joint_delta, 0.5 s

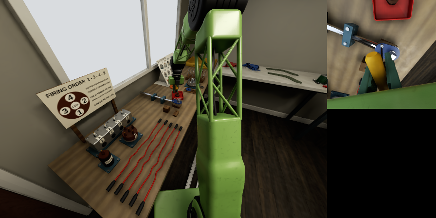R joints -3 29 102 0 49 -4, 809 33 126, 0 0 -100, 11 -99 0, 17. Torso joints 534. Base. Head -4 40. Camera 25 188 605, 77 -6 -64, -7 -100 0

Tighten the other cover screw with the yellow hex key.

R501505506500489499484 B500500500
